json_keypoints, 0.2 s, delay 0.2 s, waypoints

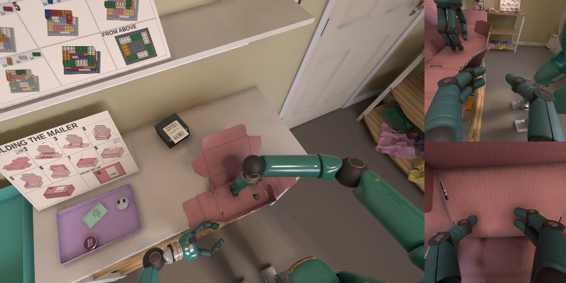R 481 -24 19, 0 0 -100, 2 100 0, 64, tips 0 -40 145, 12 41 146, -12 41 146. L 364 156 28, -3 -94 -34, -100 3 0, 35, tips 0 27 145, 12 -25 147, -12 -26 146. Base. Camera 285 199 891, 45 -19 -87, -41 -91 -1
{"right": {"points": [480.9, -24.2, 138.7, 480.4, -66.0, 18.7, 482.2, 18.1, 18.8], "thumb": [0.0, -40.3, 145.3], "index": [11.5, 40.5, 145.8], "middle": [-11.5, 41.3, 145.8]}, "left": {"points": [367.2, 268.6, 69.0, 336.2, 156.5, 28.5, 391.1, 154.9, 28.4], "thumb": [0.0, 26.9, 145.4], "index": [11.5, -24.7, 146.8], "middle": [-11.5, -25.6, 146.2]}, "base": [0.0, 0.0, 0.000]}

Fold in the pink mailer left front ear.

{"right": {"points": [480.6, -27.1, 126.9, 479.1, -68.9, 7.1, 481.1, 13.3, 6.7], "thumb": [0.0, -40.4, 145.9], "index": [11.5, 39.4, 146.0], "middle": [-11.5, 39.2, 146.2]}, "left": {"points": [402.8, 260.0, 72.3, 371.9, 148.0, 31.7, 426.8, 146.4, 31.5], "thumb": [0.0, 26.9, 145.1], "index": [11.5, -26.5, 145.8], "middle": [-11.5, -25.8, 146.0]}, "base": [-0.1, 0.0, 0.000]}
